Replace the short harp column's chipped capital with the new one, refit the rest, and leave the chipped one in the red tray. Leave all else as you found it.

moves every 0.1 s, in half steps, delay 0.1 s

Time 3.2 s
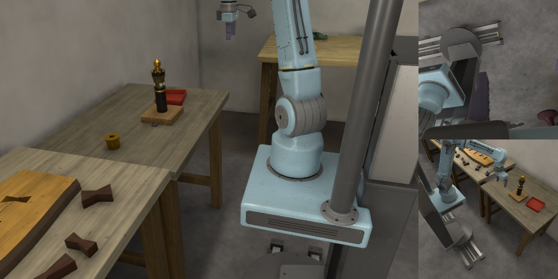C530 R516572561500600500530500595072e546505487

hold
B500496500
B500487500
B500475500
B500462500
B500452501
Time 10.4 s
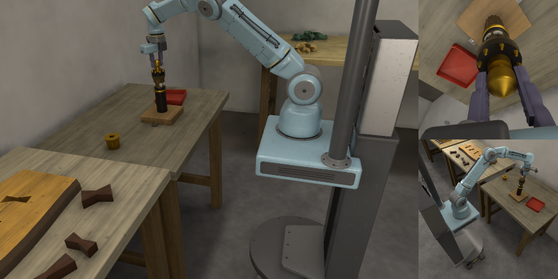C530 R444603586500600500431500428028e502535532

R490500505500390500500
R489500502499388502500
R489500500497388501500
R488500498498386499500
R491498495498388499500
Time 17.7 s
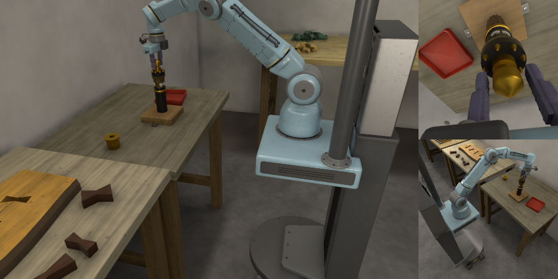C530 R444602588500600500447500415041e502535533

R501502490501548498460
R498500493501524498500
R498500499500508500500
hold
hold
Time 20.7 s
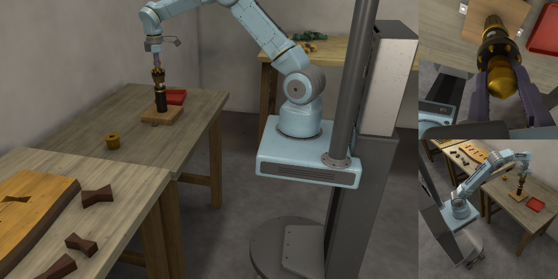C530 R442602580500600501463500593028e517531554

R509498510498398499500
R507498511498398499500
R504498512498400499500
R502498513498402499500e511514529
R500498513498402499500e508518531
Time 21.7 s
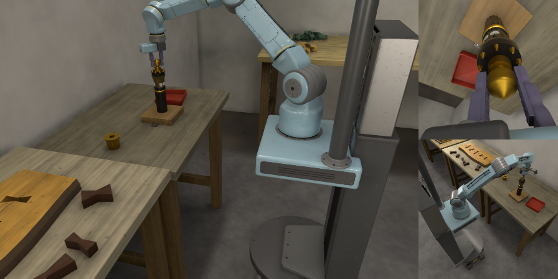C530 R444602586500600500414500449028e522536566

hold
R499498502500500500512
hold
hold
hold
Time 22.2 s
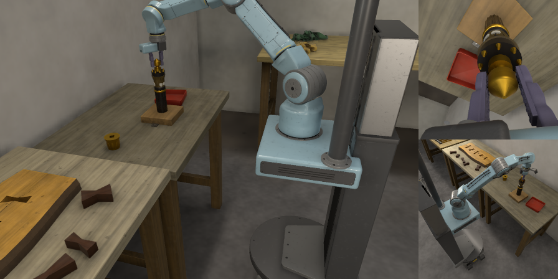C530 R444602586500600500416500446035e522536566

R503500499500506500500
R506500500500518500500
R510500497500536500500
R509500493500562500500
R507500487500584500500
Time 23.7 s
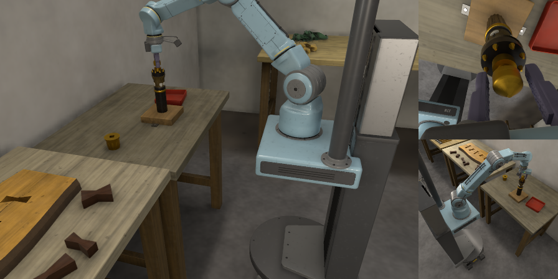C530 R442602579500600500486500599041e516530553

R481500506501610498500
R482502509500612500500
R485500512500614500500
R490500516501612498500
R493502519501610498500
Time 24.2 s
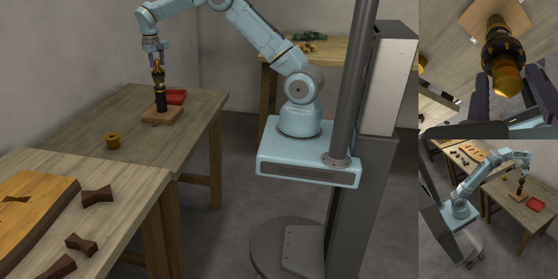C530 R437602581500600500579500561041e509533547

R497502520500612500500e487512495
R500498519500612500500
R504500518500610500500
R507502515500612500500
R512500515500612500500
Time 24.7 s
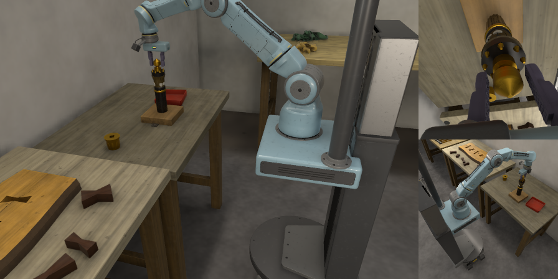C530 R437602586500600500592500461041e505536544

R514500514501610498500
R518500510501612498500
R520500505500612500500
R519498500500612500500
R518500498500612500500
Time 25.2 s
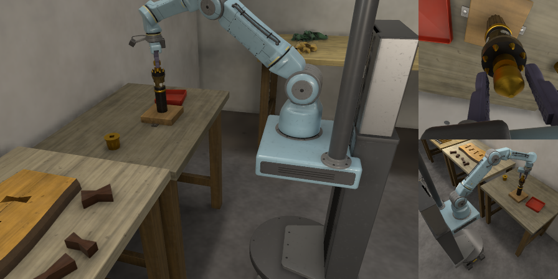C530 R441602589500600500510500400041e503536539

R517502493500606500500e497492471
R514500490501598498500e497494471
R508500488501580498495
R500502489500552500500
R498500493502526501460
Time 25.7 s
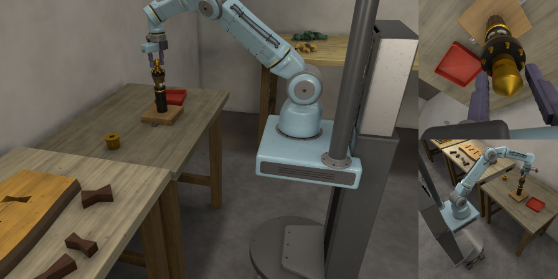C530 R445602587500600500425500434041e501535531

R499500497500512500500
hold
hold
hold
hold
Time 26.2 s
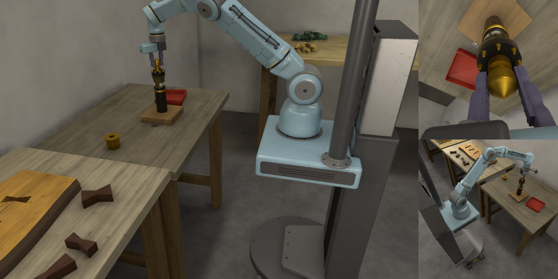C530 R444602586500600500417500444029e501535530

R499500502500486500500
R499500504500462500500
R494500506500434500500
R491500507500408500500
R489500507500392500500
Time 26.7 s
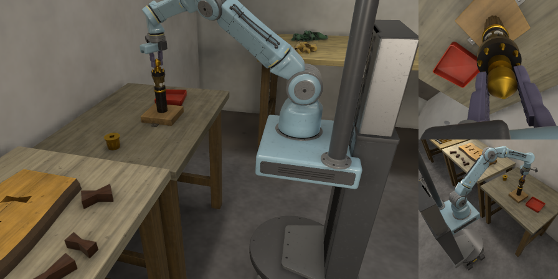C530 R444602586500600500435500424028e502535532

R488500504499390502500
R487500502499390502500
R488500498499390502500
R487500495499388502500
R490498492497388501500
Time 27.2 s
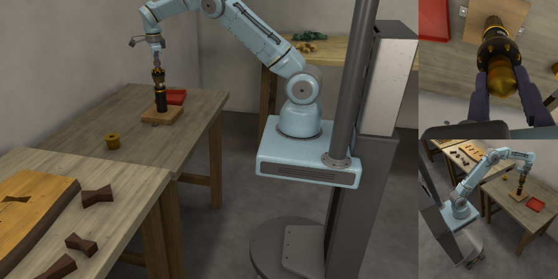C530 R440602587500600501533500406028e504535539

R491498490497388501500
R493498489498390499500
R496498488498388499500
R498498487498390499500e517496523
R502498488500390500500
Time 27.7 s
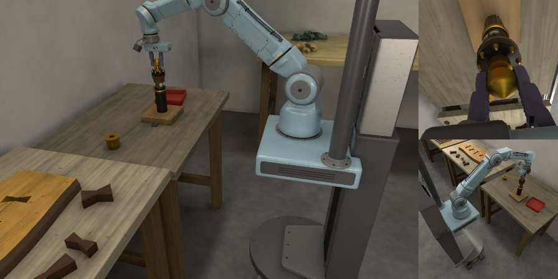C530 R438602584500600500598500482028e507535544

R505498487500388500500
R507498487498388499500
R510498491498390499500
R511498493499390502500
R512498496499390502500
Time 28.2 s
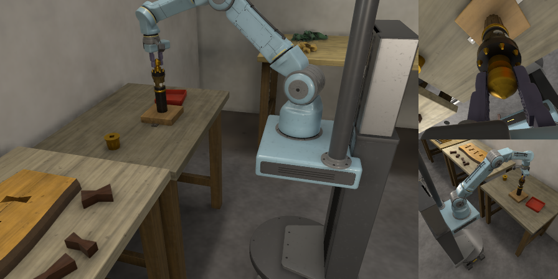C530 R439602581500600500556500583028e513532550

R513498498498392499500
R513498500498394499500
R512498502497396501500
R511496504497396501500
R510496508497396501500
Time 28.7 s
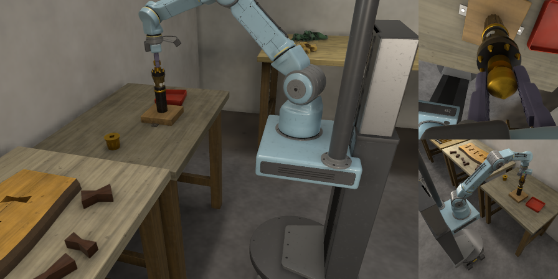C530 R442602580500600501468499595028e517531554

R509496510497398501500e517506529
R507496511498400499500e515510529
R504494512498398499500e512512527
R502494511498402499500
R500494513498402499500
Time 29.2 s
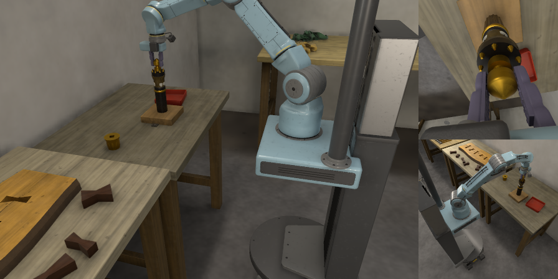C530 R445602583500600500404500527028e521533561

R498492512500408500500
R497492509500418500500
R497492508500440500500
R499492504500468500500
hold
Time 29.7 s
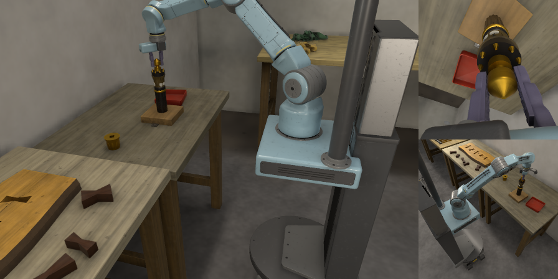C530 R444602586500600500414500450028e522536565

hold
R500500500500500500500
hold
hold
hold
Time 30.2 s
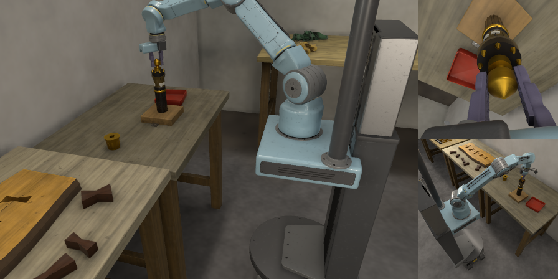C530 R444602586500600500416500446028e522536566

hold
R502500501500500500512
hold
hold
hold
R503498499500508500500
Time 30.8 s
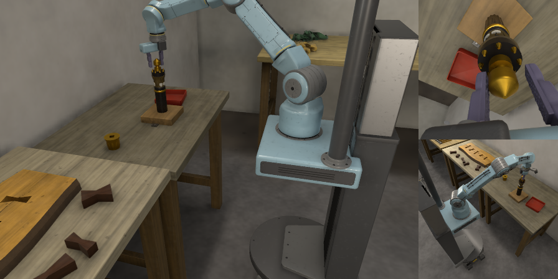C530 R444602586500600500416500446041e522536566

R504496499500520500500
R507496498500540500500
R509500493500566500500
R507500486500584500500
R502500484500592500500
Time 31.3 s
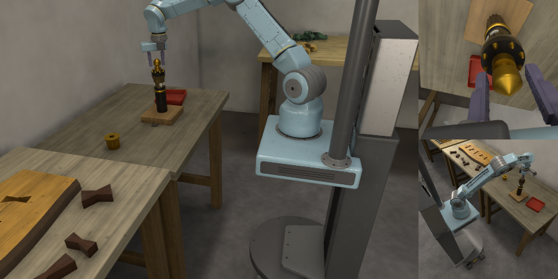C530 R446602585500600500402500482041e523534564

R499500485500598500500
R495500485500600500500
R493500485501602498500
R488500485501602498500e486498480
R485500488500602500500
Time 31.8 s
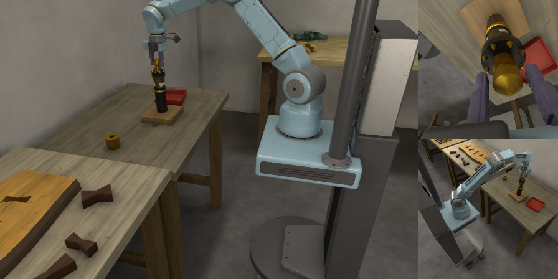C530 R445602580500600500427500569041e520530557

R486500493500604500500
R483500494500606500500
R482500498500606500500
R482500504501608498500
R481502506501610498500
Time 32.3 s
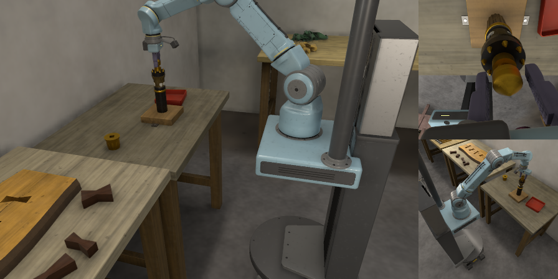C530 R440602579500600500518500598041e515531551

R482502509500614500500
R485500512500614500500
R490500516500610500500
R493500519501610498500
R497500520501612498500
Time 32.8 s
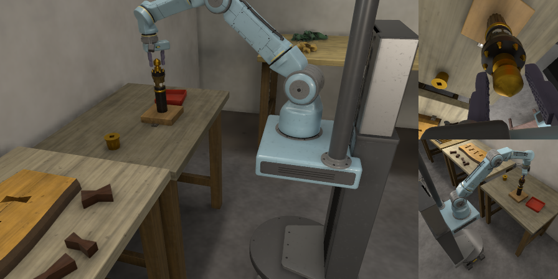C530 R437602583500600500598500521041e507535545

R500500519500612500500e489510496
R504500518500610500500
R510502519500612500500
R512502515500612500500
R515500512500612500500
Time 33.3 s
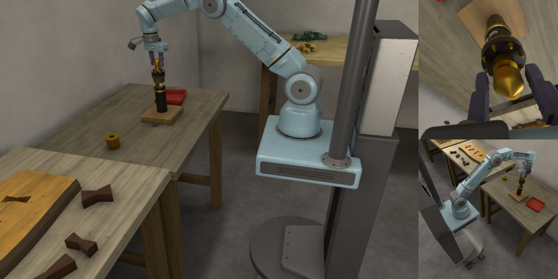C530 R438602587500600500573500432041e505537543

R518500509501610498500
R518500504501612498500
R519500500500610500500
R520500498500610500500
R517498493500608500500
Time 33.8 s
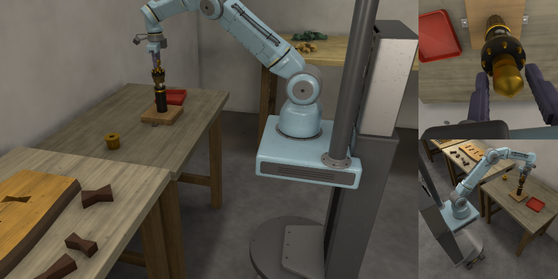C530 R443602589500600500477500403041e503536537

R510500489501598498500
R507500487503576499495e495496477
R501502490502550501500e497496484
R498500493500526500462
hold
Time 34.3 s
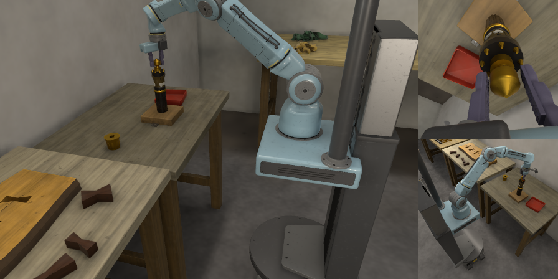C530 R445602586500600500419500442034e501534530

hold
hold
hold
hold
R499500502500486500500
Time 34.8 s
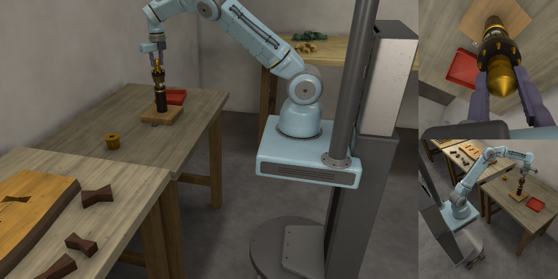C530 R444602586500600500418500443028e501535529

R496500505500460500500
R494500506500430500500
R491500507499408502500
R487500506499394502500
R486500504499390502500
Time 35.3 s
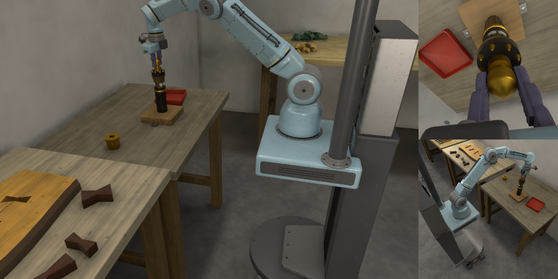C530 R443602587500600500463500407028e502535534

R487500500499390502500
R486500497497388501500
R487500495497390501500
R490500492497390501500
R491500490498388499500
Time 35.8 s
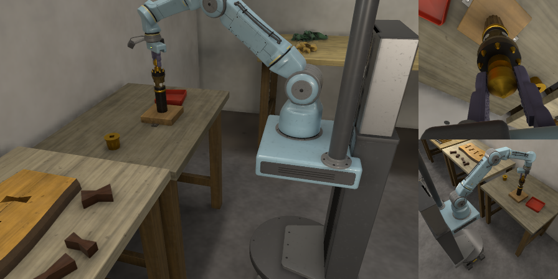C530 R439602587500600501562501422028e505535540

R493500489498388499500
R496500488498390499500
R498500487498390499500
R503498486498388499500e517494523
R505498487498390499500
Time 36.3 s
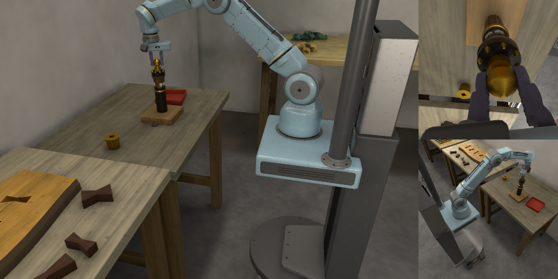C530 R438602583500600501599500516028e508534545

R507498487498390499500
R510498491498392499500
R511498493500388500500
R512498496500390500500
R513498498500392500500
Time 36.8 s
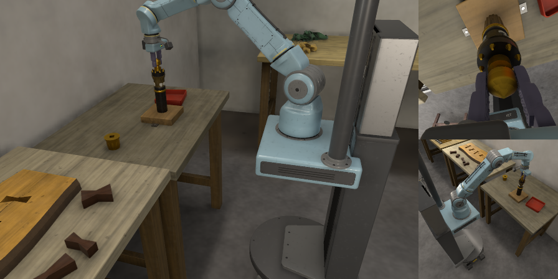C530 R440602580500600500535500594028e513532550

R513498500500394500500
R514498503500394500500
R513498505497394501500
R510496508498398499500
R509496510498400499500e517508529
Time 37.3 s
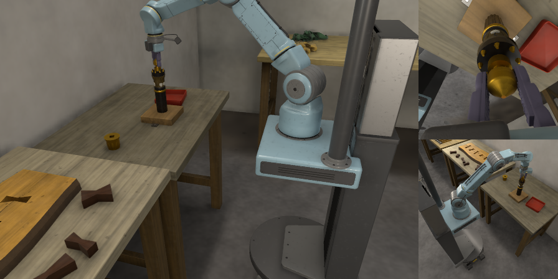C530 R443602581500600500439500580028e518531555

R507496511498400499500
R504496512498398499500
R502498511499400502500
R500498511499400502500
R500498511500406500500
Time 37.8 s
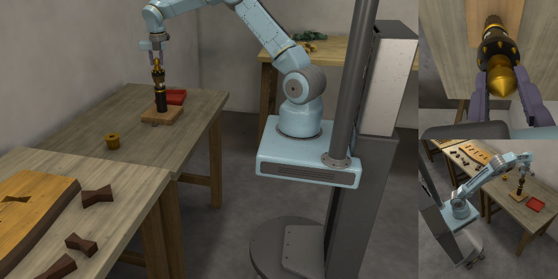C530 R445601584500600500400500497028e521533562

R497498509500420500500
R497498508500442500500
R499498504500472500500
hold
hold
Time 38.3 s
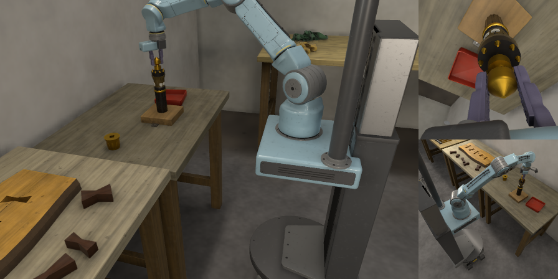C530 R444601586500600500415500447028e522535565

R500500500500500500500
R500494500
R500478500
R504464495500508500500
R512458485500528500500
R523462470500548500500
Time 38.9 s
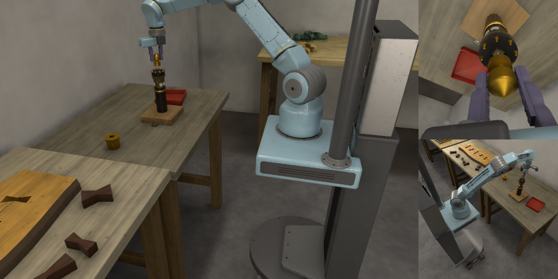C530 R445595585500600500413500451030e522534564

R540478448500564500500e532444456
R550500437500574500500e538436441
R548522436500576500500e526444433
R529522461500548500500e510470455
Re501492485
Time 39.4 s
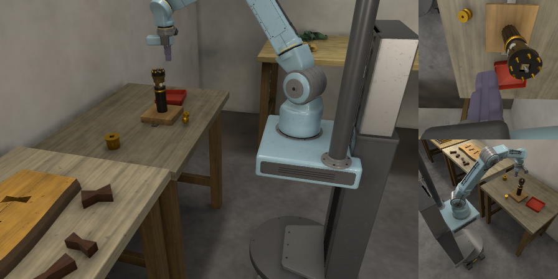C530 R456594571500600500401500511000e530520550

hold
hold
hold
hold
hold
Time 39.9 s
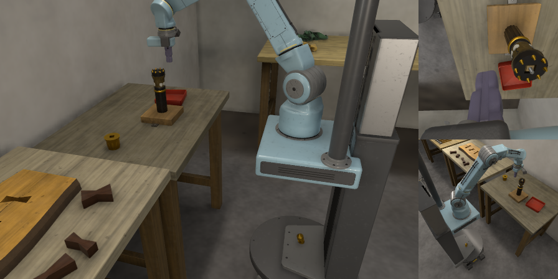C530 R456595571500600500401500513000e530519548

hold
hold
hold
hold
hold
